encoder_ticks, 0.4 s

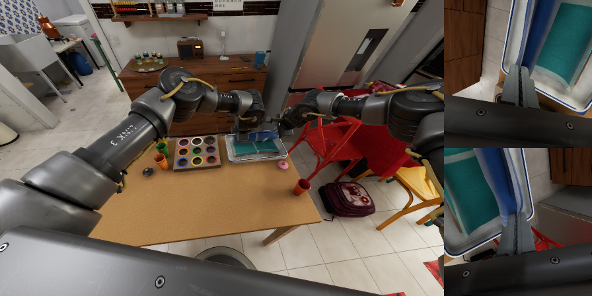R joints 97 19 -124 73 -38 -6 -137, 733 -176 105, 50 13 -86, 82 23 52, 2. L joints 95 -10 -120 61 -64 -13 90, 680 15 104, 50 13 -86, -82 -23 -52, 2. Torso joints 740. Base. Camera 127 12 633, 64 10 -76, 15 -99 0
3151,2260,640,2884,1612,1976,487,2,3124,1934,688,2746,1315,1901,3071,2,740,0,0,2048

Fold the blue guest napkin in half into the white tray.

3124,2310,633,2986,1658,1867,492,0,3095,1923,680,2811,1299,1822,3153,0,743,0,0,2048
